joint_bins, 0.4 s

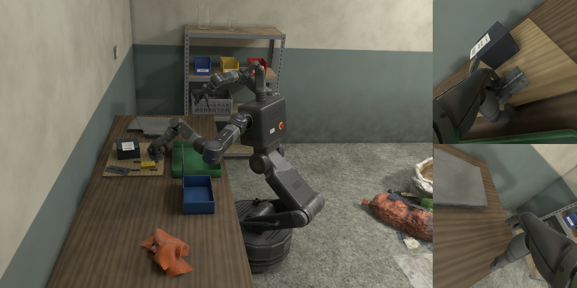R joints 119 11 -82 103 -106 98 -90, 468 53 142, 0 0 -100, 100 0 0, 96, tips 15 -12 123, 21 106 124, 4 106 125, -13 107 122, -28 104 102. L joints -66 72 83 125 53 -84 72, 351 558 10, 2 2 -100, -57 -82 -3, 28, tips 16 -17 107, 16 -76 108, 6 -44 74, -10 -40 66, -21 -39 60. Torso joints 169. Base. Camera -931 1708 967, 54 -71 -46, -78 -63 4

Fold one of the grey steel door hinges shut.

127 128 130 128 127 130 128 255 128 128 128 128 128 128 128 128 128 128 128 128 128 128 128 148 135 108 124 121 116 140 74 128 128 128 128 128 128 128 128 128 128 128 128 128 128 128 128 128 128 128
